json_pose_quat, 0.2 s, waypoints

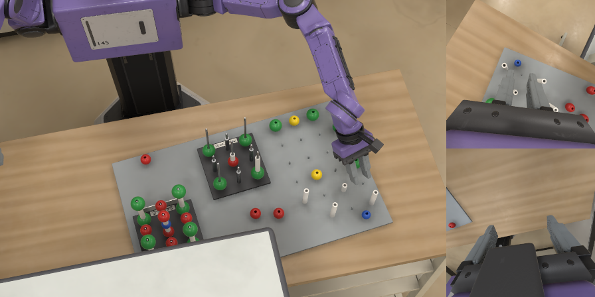R 528 -363 1089, 0 0 -100, 0 -100 0, 94. L 646 582 968, 48 19 -86, 38 -93 0, 26. Base. Camera 1349 203 2542, -47 2 -88, 12 99 -4
{"right": {"position": [0.528, -0.363, 1.089], "rotation": [0.000, 1.000, 0.000, 0.001], "gripper": 0.094}, "left": {"position": [0.646, 0.582, 0.968], "rotation": [0.051, -0.946, -0.185, -0.263], "gripper": 0.026}, "base": [0.000, 0.000, 0.000]}

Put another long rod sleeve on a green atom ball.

{"right": {"rotation": [0.000, 1.000, 0.000, 0.000]}, "left": {"position": [0.665, 0.629, 0.926], "rotation": [0.052, -0.946, -0.181, -0.265]}, "base": [0.000, 0.000, -0.001]}
